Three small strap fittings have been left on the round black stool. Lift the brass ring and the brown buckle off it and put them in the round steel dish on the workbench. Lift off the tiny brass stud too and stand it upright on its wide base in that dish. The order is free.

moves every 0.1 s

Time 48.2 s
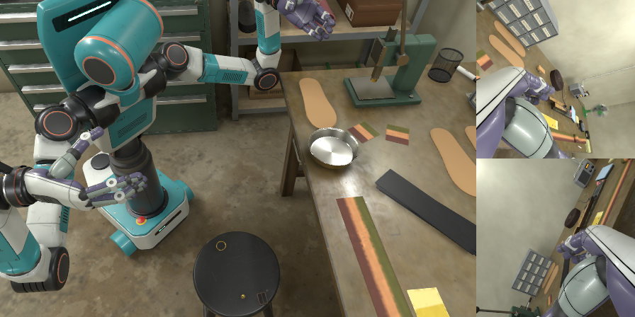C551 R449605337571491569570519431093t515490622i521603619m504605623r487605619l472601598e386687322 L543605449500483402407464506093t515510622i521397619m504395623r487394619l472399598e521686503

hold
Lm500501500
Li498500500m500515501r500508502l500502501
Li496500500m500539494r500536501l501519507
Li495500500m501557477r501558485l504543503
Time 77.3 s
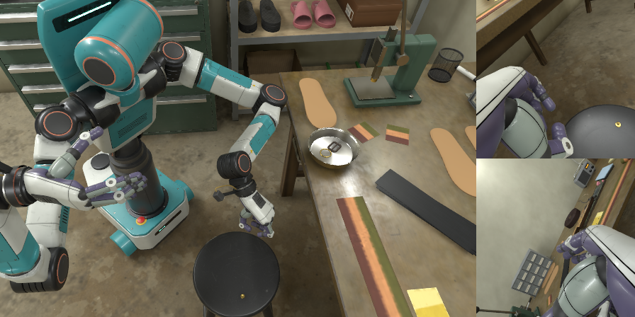C551 R449605337571491569570519431093t515490622i521603619m504605623r487605619l472601598e386687322 L509721361486596476414500550005t517470604i518435605m506464587r491469578l482468571e524686462

L486543474505497497500
L487543475508496495500e481515461
L487544475510496494500e478512458
L488543474510497494500e474512457
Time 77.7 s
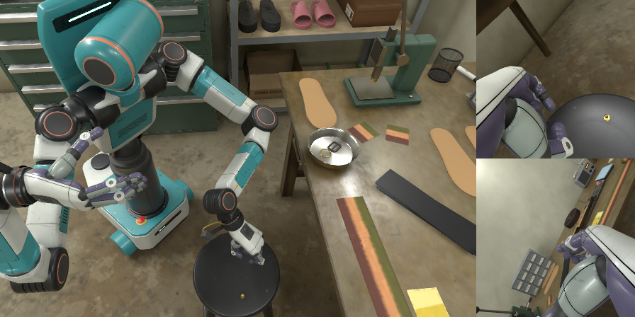C551 R449605337571491569570519431093t515490622i521603619m504605623r487605619l472601598e386687322 L503744348494599489411500545005t517470604i518435605m506464587r491469578l482468571e515693445

L487543475510497495500e470512459
L487541475508496496500e467511461
L488536478505497497500
L490528483503498498500
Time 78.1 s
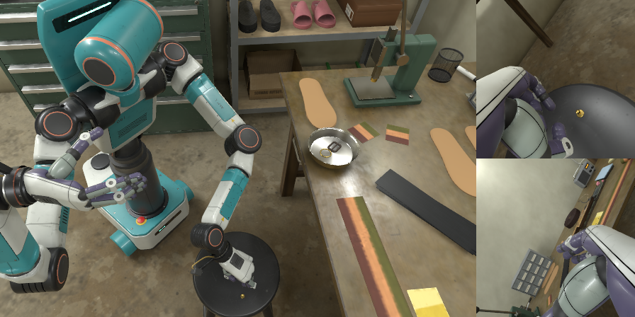C551 R449605337571491569570519431093t515490622i521603619m504605623r487605619l472601598e386687322 L498761338500600500409500541005t517470604i518435605m506464587r491469578l482468571e501698428

L494518489
L497507495
hold
hold
hold
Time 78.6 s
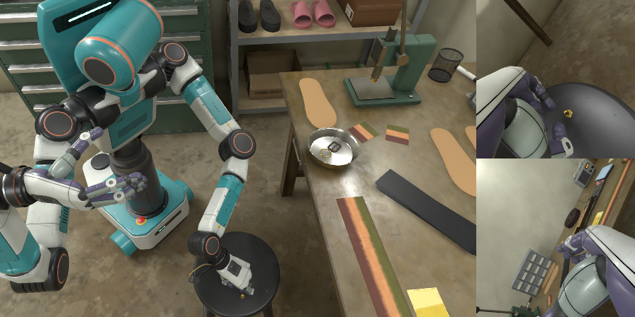C551 R449605337571491569570519431093t515490622i521603619m504605623r487605619l472601598e386687322 L497764336500600500409500540005t517470604i518435605m506464587r491469578l482468571e497700425

L508508496500499500500
L514517492
L511520494
L505517497
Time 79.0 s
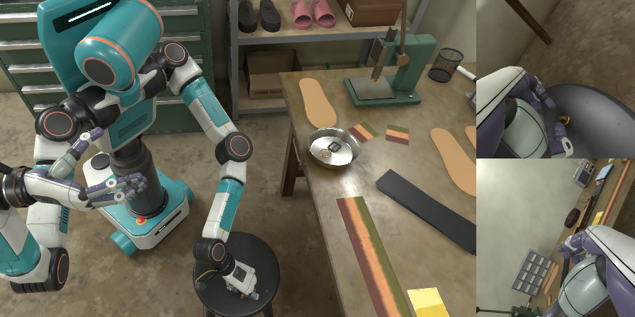C551 R449605337571491569570519431093t515490622i521603619m504605623r487605619l472601598e386687322 L501770334500600500408500540005t517470604i518435605m506464587r491469578l482468571e494701423

L502513499
L501510500
hold
hold
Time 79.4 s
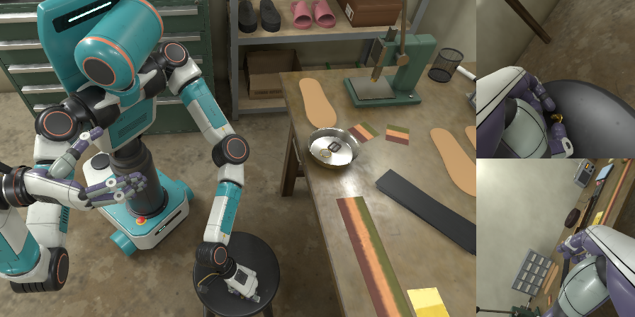C551 R449605337571491569570519431093t515490622i521603619m504605623r487605619l472601598e386687322 L502774334500600500408500540005t517470604i518435604m506464587r491469578l482468571e491703422

hold
Lt500497500i500502501
Lt500495500i500504500
L499501500
Lt500497500i501504500
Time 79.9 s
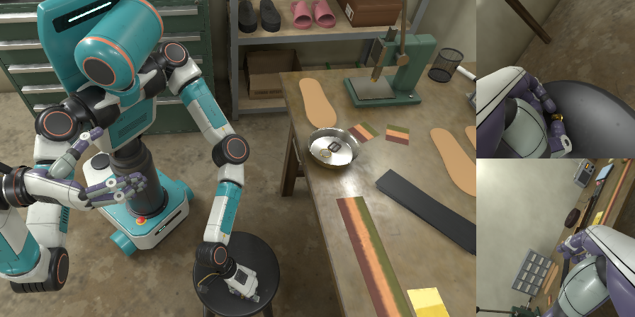C551 R449605337571491569570519431093t515490622i521603619m504605623r487605619l472601598e386687322 L502775333500600500408500540000t517466604i518439604m506464587r491469578l482468571e491703422

Lt500498500i500504500
Li500504500
Lt500498500i500504499
Lt500500499i500501499m500500499
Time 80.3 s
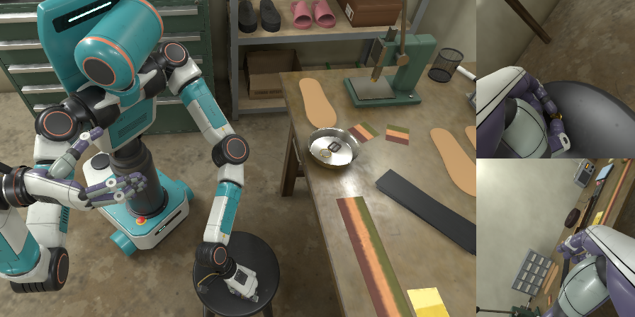C551 R449605337571491569570519431093t515490622i521603619m504605623r487605619l472601598e386687322 L502775333500600500408500540000t517464604i519442604m506464587r491469578l482468571e491703422

Lt501498498i501503498m500501496r500501496l501500497
Lm500502496l502501496
L500499501t501496498i501504498m500502496r500501496
L500496500m500502496r500501496l502501496
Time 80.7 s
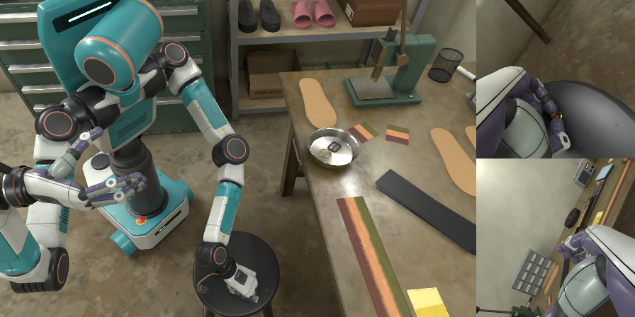C551 R449605337571491569570519431093t515490622i521603619m504605623r487605619l472601598e386687322 L502775334500600500408500540000t518464604i519442603m506466583r491469575l483469567e492703422

L500493500m500502496r500501496l501501496
L500491500m500501496r500501496l501501496
L500489500m500501496r500501496l501500497e506493500
L500487500m500501496r500501496
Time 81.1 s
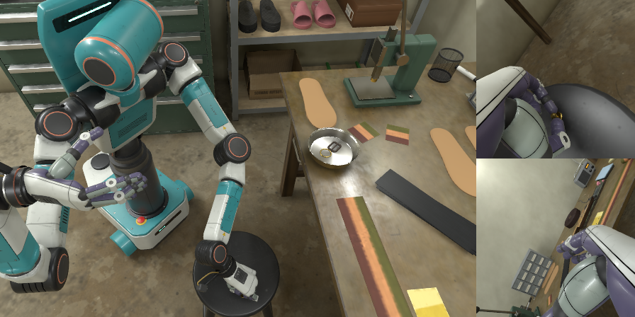C551 R449605337571491569570519431093t515490622i521603619m504605623r487605619l472601598e386687322 L502771334500600500408500540000t518464604i519442603m506467578r491471571l483470562e493701423

L500485500m500501496r500501496l501499498
L500483500
L500485500m500500498r500500497l500499499
hold
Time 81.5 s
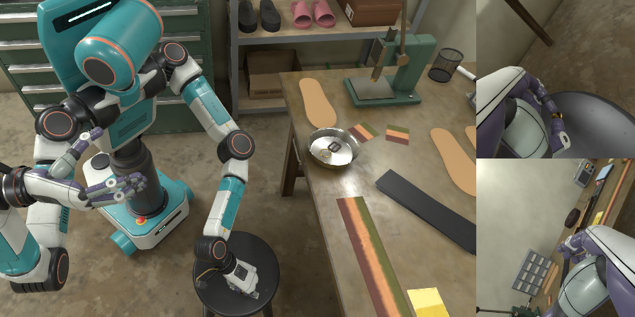C551 R449605337571491569570519431093t515490622i521603619m504605623r487605619l472601598e386687322 L502765333500600500408500540000t518464604i519442603m506468574r492472568l483469560e496699423

hold
Lm500499499r500500497
hold
L500491501
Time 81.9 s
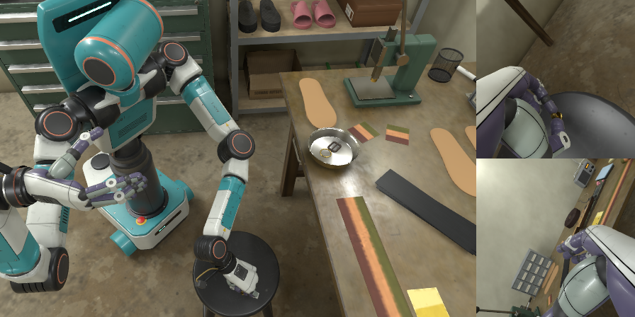C551 R449605337571491569570519431093t515490622i521603619m504605623r487605619l472601598e386687322 L501764334500600500408500540000t518464604i519442603m507467573r492471566l483469559e496699423

L500476501499498500500
L500462500496496501500e514487504
L499454500493495503500e517485506
L502450503491495504500e519486511
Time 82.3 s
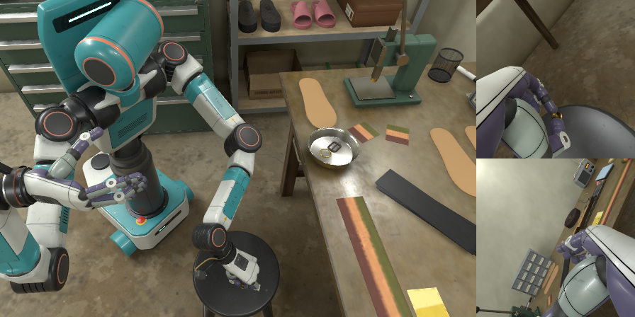C551 R449605337571491569570519431093t515490622i521603619m504605623r487605619l472601598e386687322 L501747333497600492406500534000t518464604i519442603m507467573r492471566l483469559e501694425

L504449508490495504500e521488517
L507451513489495504500e522490521
L510454518489495503500e522492525
L513457523492495503500e521491526
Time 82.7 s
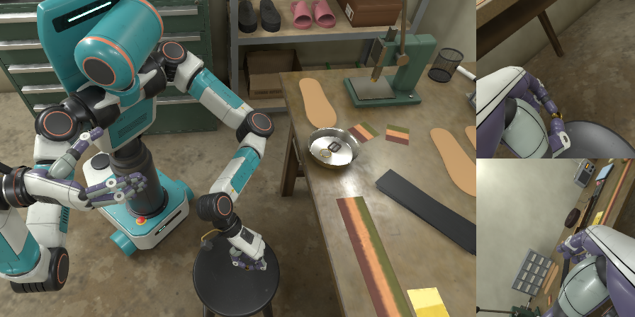C551 R449605337571491569570519431093t515490622i521603619m504605623r487605619l472601598e386687322 L505726340494597476404501527000t518464604i519442603m507467573r492471566l483469559e511690434

L516459526495495502500e520489524
L518461527497495501500e518487522
L519462529499495500500e516485521
L521463530500495500500e515484521
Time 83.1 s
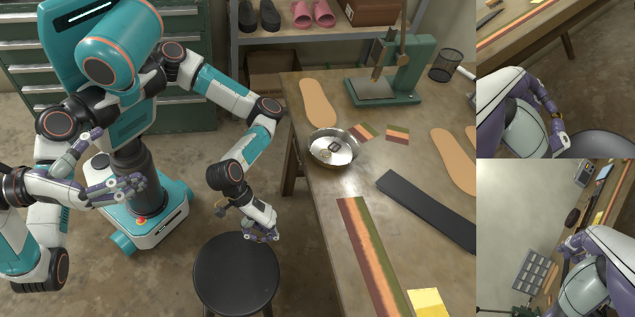C551 R449605337571491569570519431093t515490622i521603619m504605623r487605619l472601598e386687322 L513709352495596471402500519000t518464604i519442603m507467573r492471566l483469559e519684444

L522466530501495500500e514484522
L524468530501495500500e513484523
L525468530500496500500
L527470531500495500500
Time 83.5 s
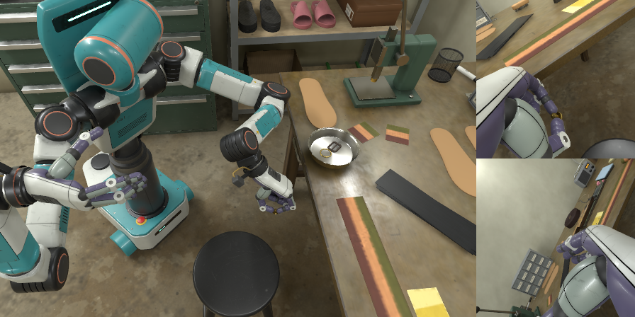C551 R449605337571491569570519431093t515490622i521603619m504605623r487605619l472601598e386687322 L524694365497595470401500512000t518464604i519442603m507467573r492471566l483469559e525677455

L529471531501495500500
L530472531501495500500
L531475532502495500500e508484526
L533479531504495500500e507483525
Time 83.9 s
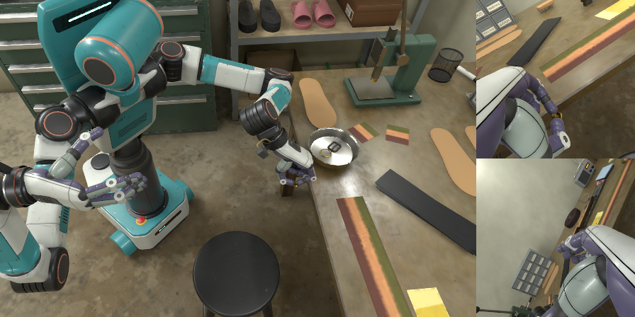C551 R449605337571491569570519431093t515490622i521603619m504605623r487605619l472601598e386687322 L538683379499596473400500504000t518464604i519442603m507467573r492471566l483469559e529671467

L535481531505495500500e505479524
L536485531505495500500e504477526
L537489532506495500500e503482525
L537495531506495500500e501491522
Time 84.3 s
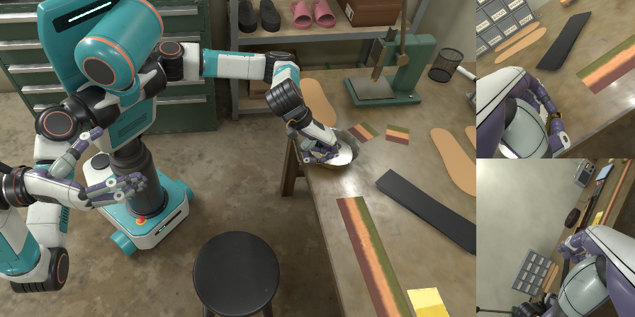C551 R449605337571491569570519431093t515490622i521603619m504605623r487605619l472601598e386687322 L554678393500598481400500497000t518464604i519442603m507467573r492471566l483469559e530662478

L537500530504495500500e499497521
L532503527503496499500e499499519
L525506522502496499500
L516505514
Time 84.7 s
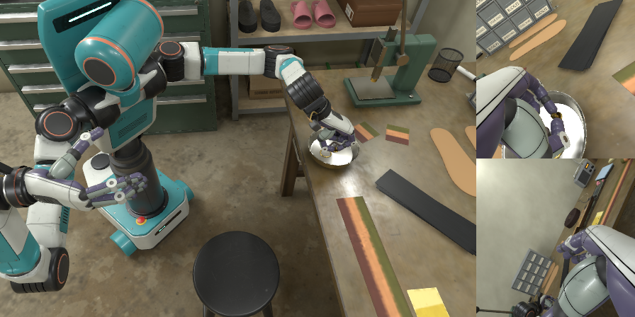C551 R449605337571491569570519431093t515490622i521603619m504605623r487605619l472601598e386687322 L567680404502599485400500490000t518464604i519442603m507467573r492471566l483469559e530662486

L506502507500499500500
Lt499496497i500504499r500499498
L500500499
hold
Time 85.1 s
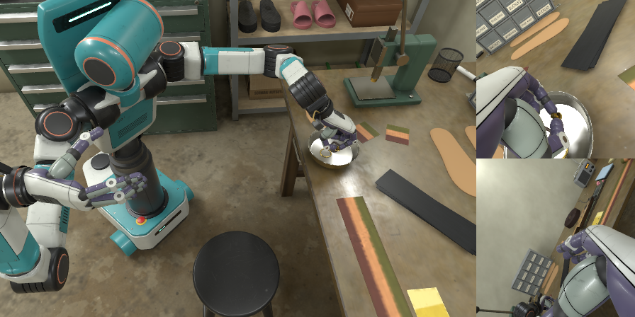C551 R449605337571491569570519431093t515490622i521603619m504605623r487605619l472601598e386687322 L568680405502599485400500490000t517463604i519442604m507467573r492471566l483469559e530662487

L499499500
hold
hold
hold
L499499500
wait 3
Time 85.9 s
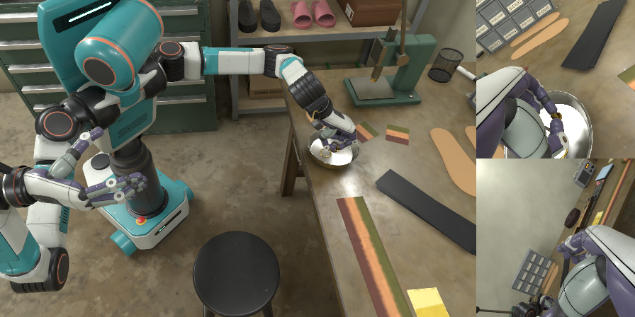C551 R449605337571491569570519431093t515490622i521603619m504605623r487605619l472601598e386687322 L567680405502599485400500490000t517463604i519442604m507467573r492471566l483469559e530662487

L503509501505500500500
L505519501509500501500
L504522500510500501500
L503520500509500501500
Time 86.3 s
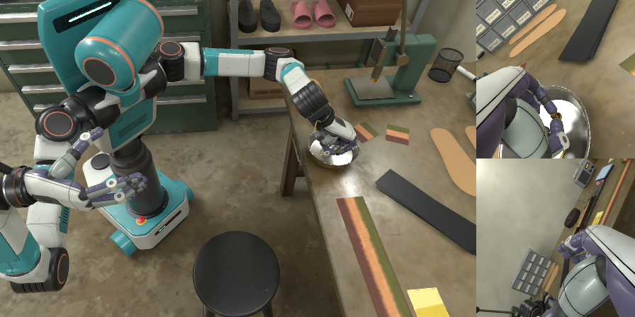C551 R449605337571491569570519431093t515490622i521603619m504605623r487605619l472601598e386687322 L569686406501600495400500490000t517463604i519442604m507467573r492471566l483469559e530663484

L501516500
L500513501502500500500
L500509501
L500507500
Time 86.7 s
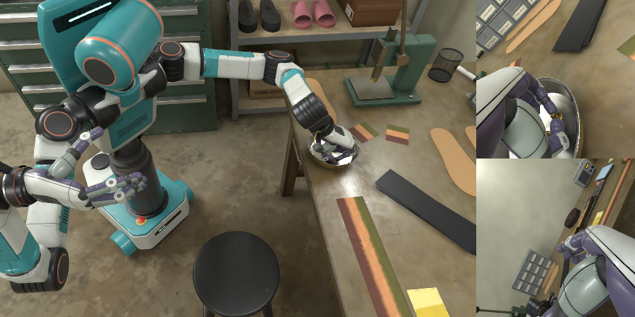C551 R449605337571491569570519431093t515490622i521603619m504605623r487605619l472601598e386687322 L569693406500600500400500490000t517463604i519442604m507467573r492471566l483469559e530666482

hold
hold
hold
Lt500498499i500502499r500500499
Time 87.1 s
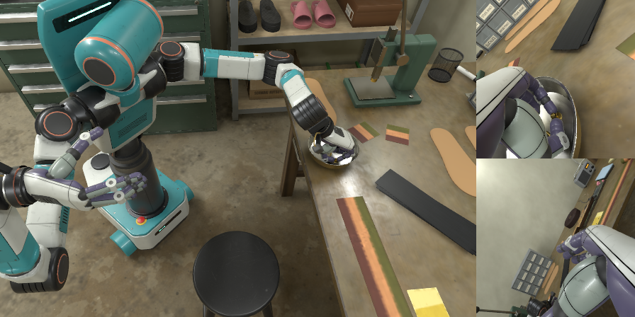C551 R449605337571491569570519431093t515490622i521603619m504605623r487605619l472601598e386687322 L569693406500600500400500490000t517463604i519442604m507467573r492471566l483469559e530666482

Lt500499500i500500501r500500499l500500499
Lt500501500i500499500r499500500l499500500
Lr499500500l500500501
Lt500502500i500498500r500500501l501500501
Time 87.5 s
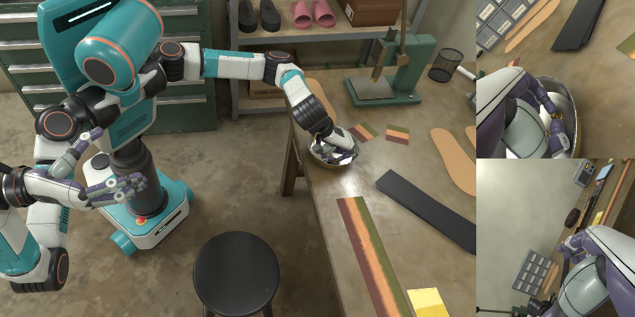C551 R449605337571491569570519431093t515490622i521603619m504605623r487605619l472601598e386687322 L569693406500600500400500490000t517464604i519442604m507467573r491471566l482469558e530666482

Lt500502500r501500500l501500500
Lt500506501i499494502m500500501l501500501
Lt500506501i498493502m500500506r500500504l500499504
Lt500505500i498492502m500499505r499501506l500500507
